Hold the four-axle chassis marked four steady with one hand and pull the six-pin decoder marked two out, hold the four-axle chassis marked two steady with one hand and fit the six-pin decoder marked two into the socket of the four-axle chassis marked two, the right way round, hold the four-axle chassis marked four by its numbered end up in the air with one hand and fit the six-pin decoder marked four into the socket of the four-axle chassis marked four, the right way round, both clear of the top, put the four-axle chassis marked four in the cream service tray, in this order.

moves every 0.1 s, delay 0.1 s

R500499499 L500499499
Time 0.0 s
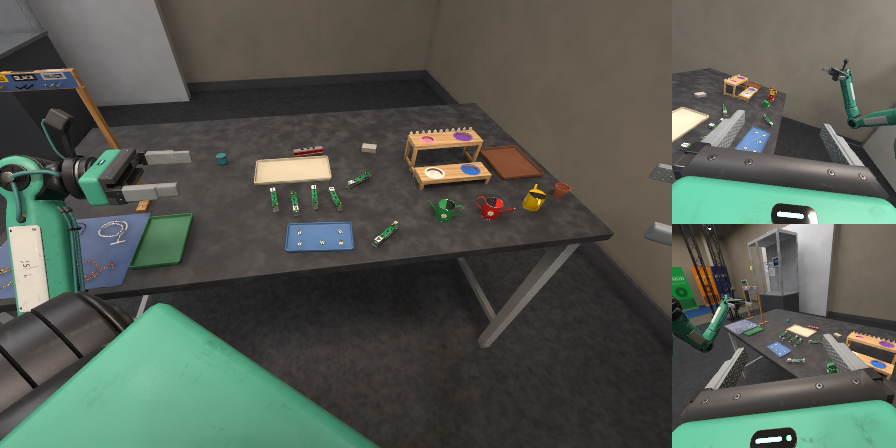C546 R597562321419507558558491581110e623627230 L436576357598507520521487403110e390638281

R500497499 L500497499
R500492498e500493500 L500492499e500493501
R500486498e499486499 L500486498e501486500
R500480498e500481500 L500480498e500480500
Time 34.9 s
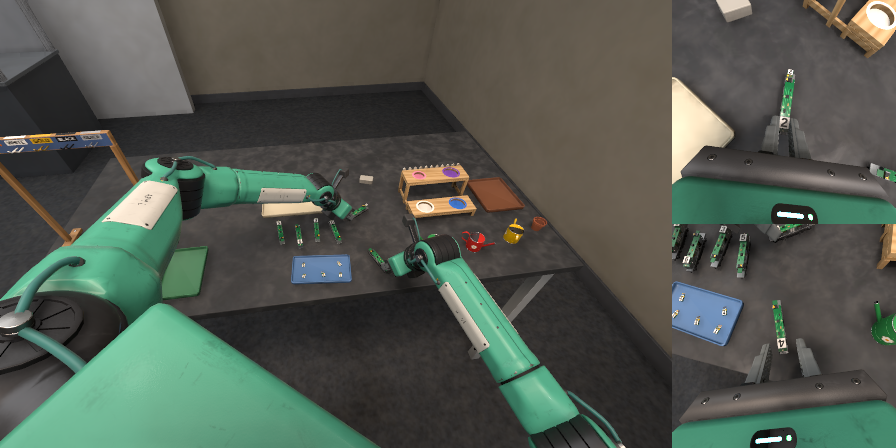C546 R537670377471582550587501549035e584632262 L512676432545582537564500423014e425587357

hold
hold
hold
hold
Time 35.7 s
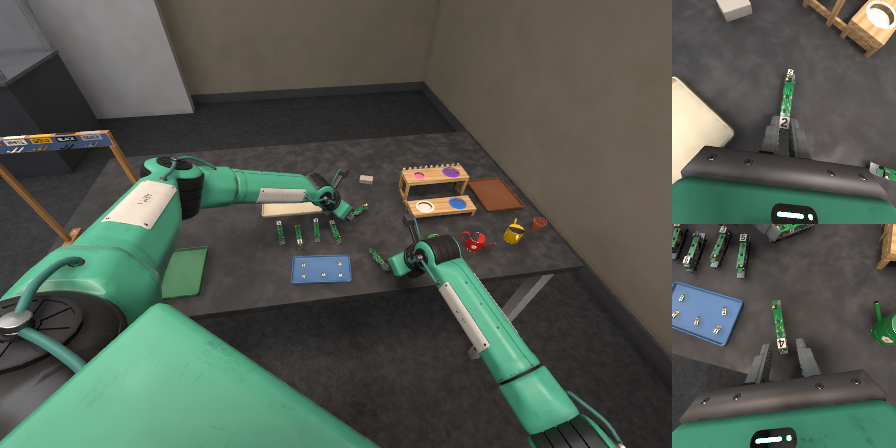C546 R537670377471582550587500549035e584632262 L511676432544582537564500423014e425587357

hold
L501498498500500500512
hold
hold
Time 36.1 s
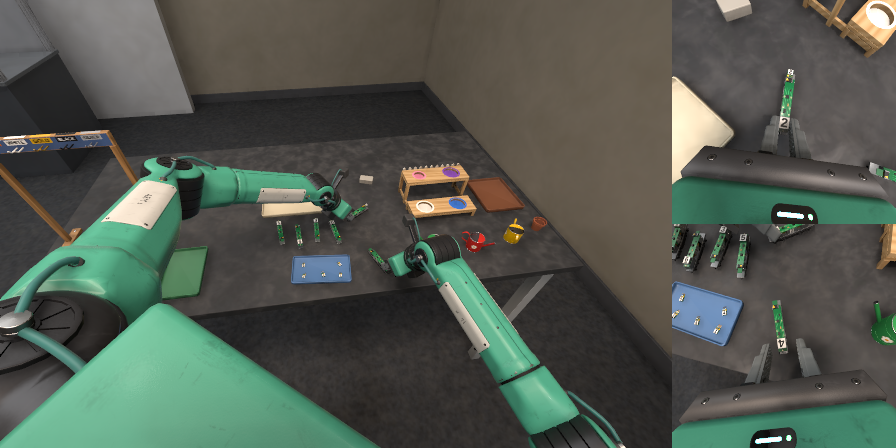C546 R537670377471582550587500549035e584632262 L512676431544582537564500423026e425587357

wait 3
L500497498
L499493498
L498488497
L498481494500499500500
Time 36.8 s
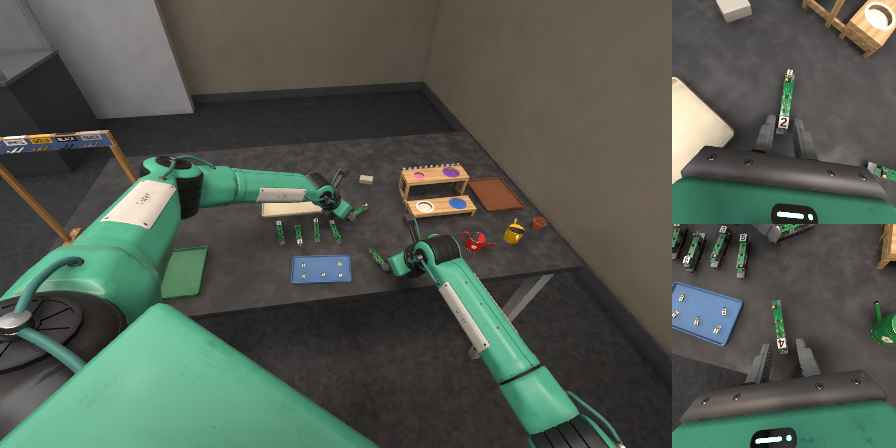C546 R537670377471582550587501549035e584632262 L511674431544582537564500423026e423586357

L498475490498497500500
L497474483494490501500
L496477475491481502503
L496483468489475503500
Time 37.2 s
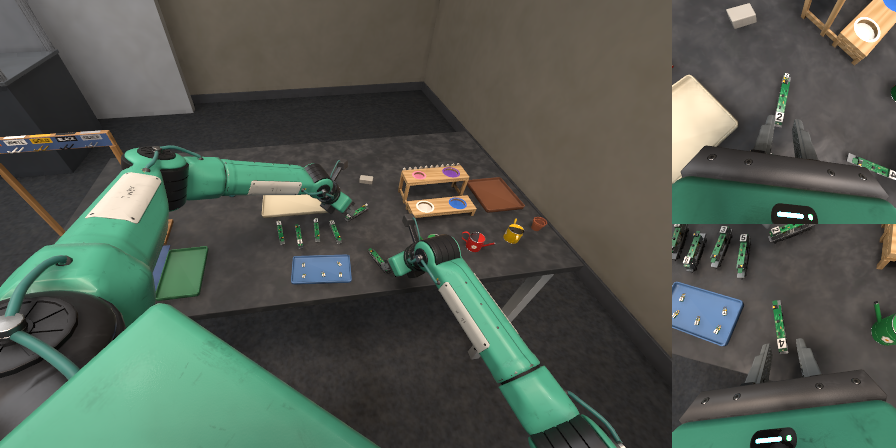C546 R537670377471582550587501549035e584632262 L510664426540584536572496431026e418580357

L495488465488472504504
L494493464489470504500
L494496463491468504500e505498502
L494500463492468504500e507501502
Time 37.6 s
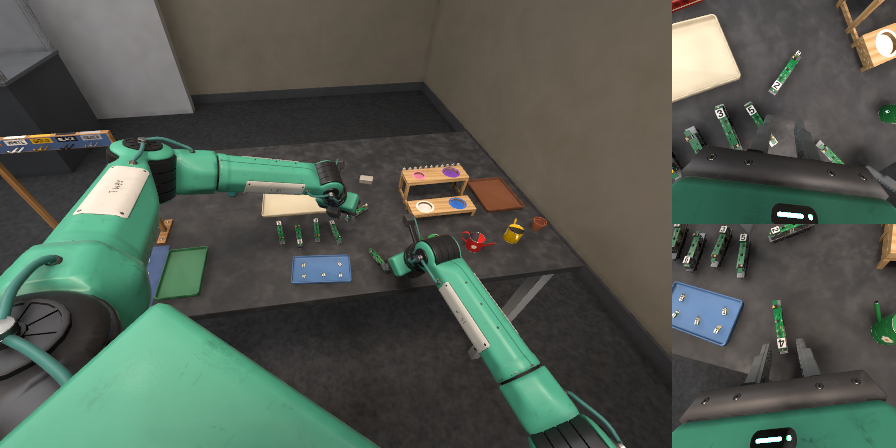C546 R537670377471582550587501549035e584632262 L507660411520592535595491469031e417577357

L494503463494468504504e512504503
L494507463496468504500
L494509463498469505500
L494513466499471505500
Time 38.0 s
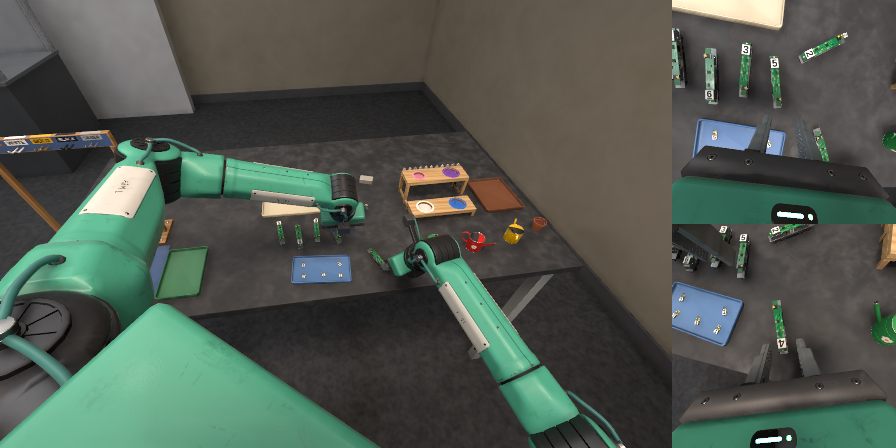C546 R537670377471582550587500549035e584632262 L504662396499595533598495518035e421580358

L496517470500475504500
L497522478501483503500
L498524485500491502500
L499517491500496501500
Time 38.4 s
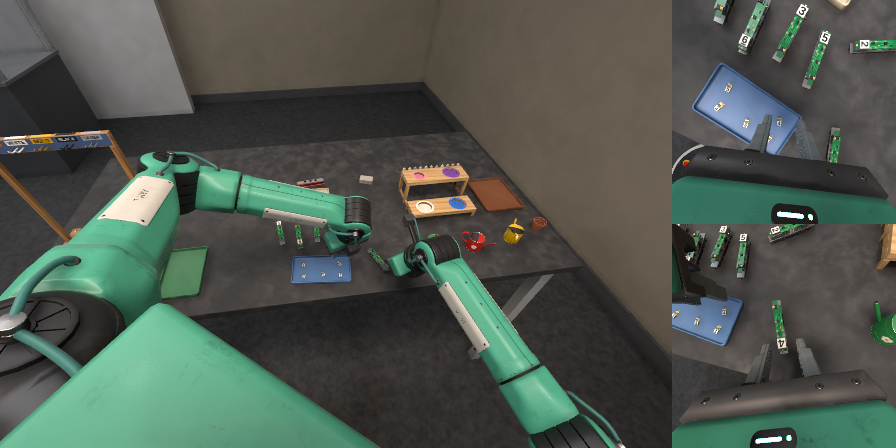C546 R537670377471582550587501549035e584632262 L502671385484594530588500548035e426587358

hold
L500500498
hold
hold
hold
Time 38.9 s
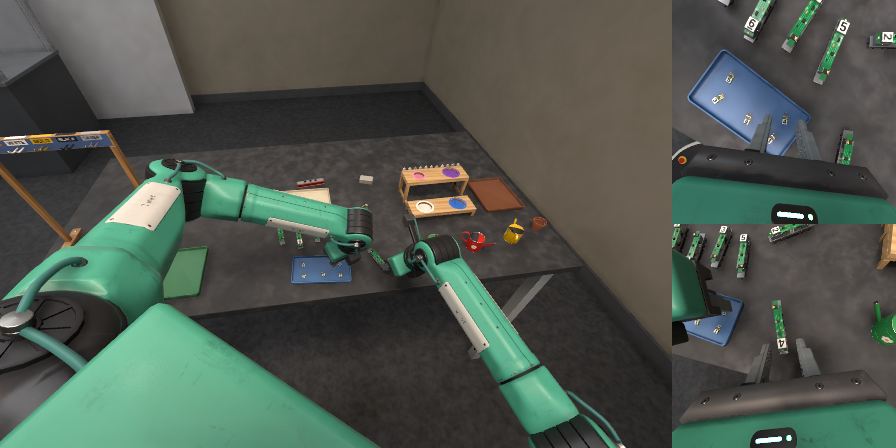C546 R537670377471582550587501549035e584632262 L502674384483594530587500550035e426588357

hold
L500498500
hold
L500499499
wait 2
L500499499500500500492
L500501500
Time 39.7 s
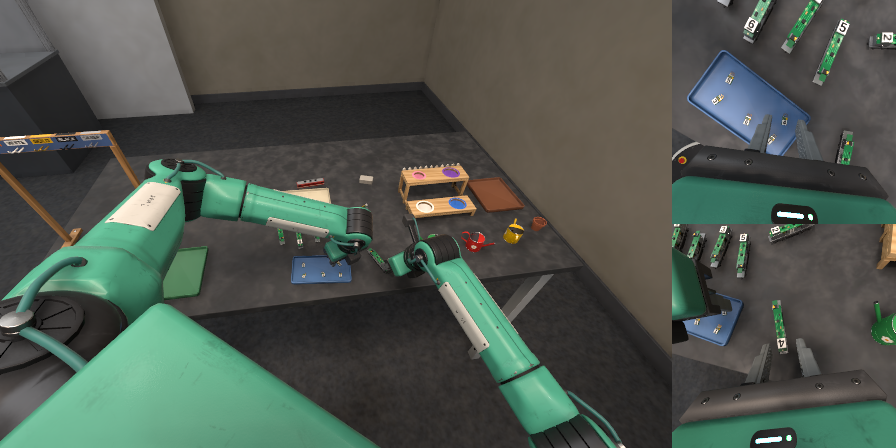C546 R537670377471582550587500549035e584632262 L502674384483594529587500550034e426588357

L500503501500500500492
L500504501
L500504501501499500496
L500504500
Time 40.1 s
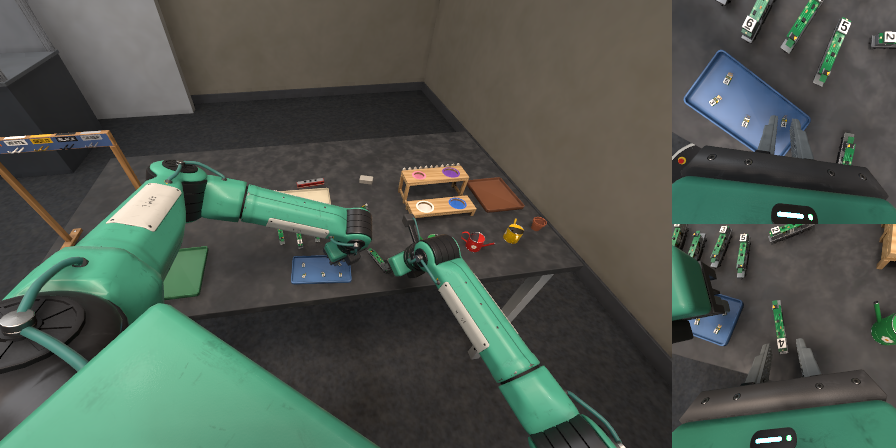C546 R537670377471582550587500549035e584632262 L502676385483594529587500550015e427589357

L500504499
L500503499
L500503499
L500503499e503499501
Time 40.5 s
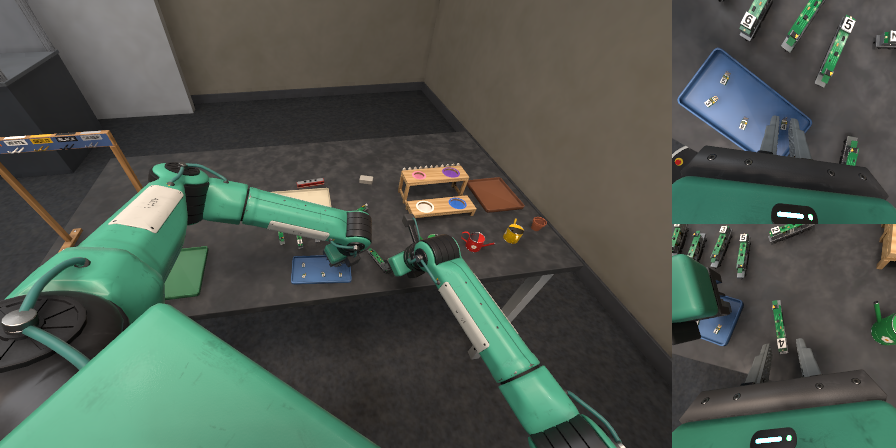C546 R537670377471582550587500549035e584632262 L502678385482594530586500551015e427590357

L501504498
L500499499
hold
hold
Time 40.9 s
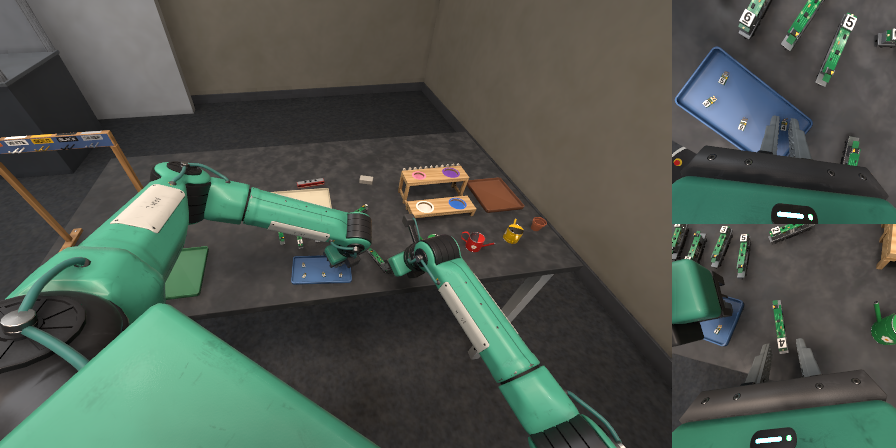C546 R537670377471582550587500549035e584632262 L502679385482594530586500550015e427590357

hold
hold
hold
R498504500 L501498499
R495508502501500500495
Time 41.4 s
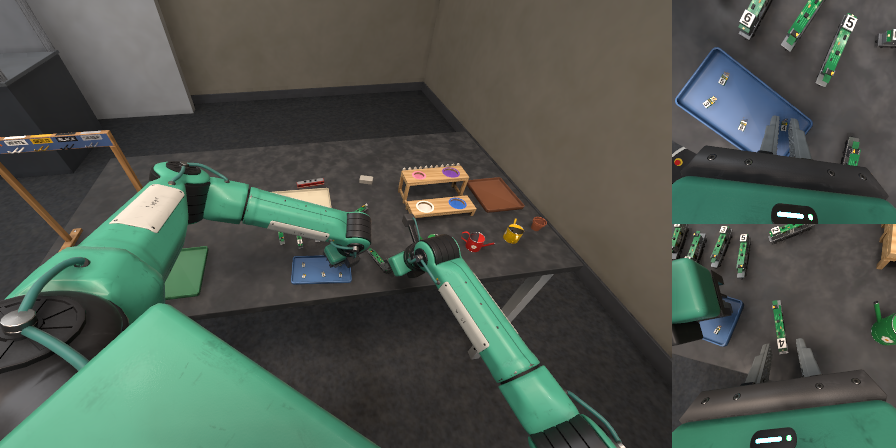C546 R537670377471582550587500549035e583632262 L502679385483594530586500550015e427590357

R495510502
R497510500501500500490 L500498499500500500497
R499508499
R500506499
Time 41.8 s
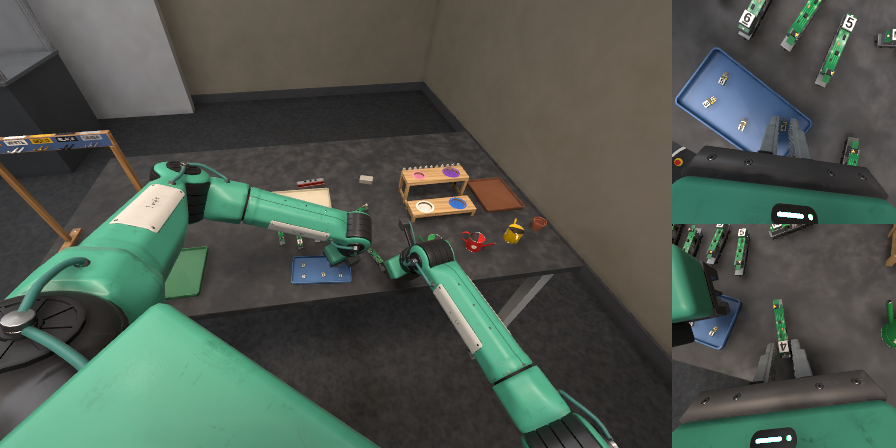C546 R535675378471581551587500549020e581633262 L502678385483594530586500550012e427590357

R500503499
hold
hold
R500498499500500500479 L500499498500500500488
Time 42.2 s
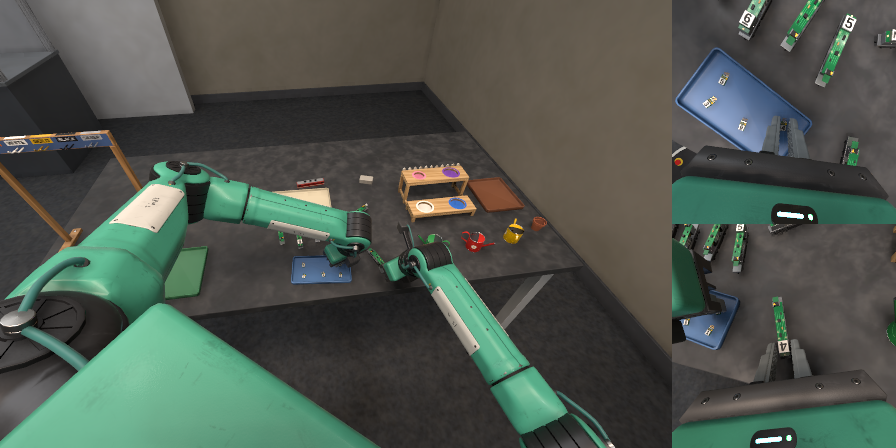C546 R535677379471581551587500549020e581633262 L502678385483594530586500550012e427590357

hold
hold
hold
hold
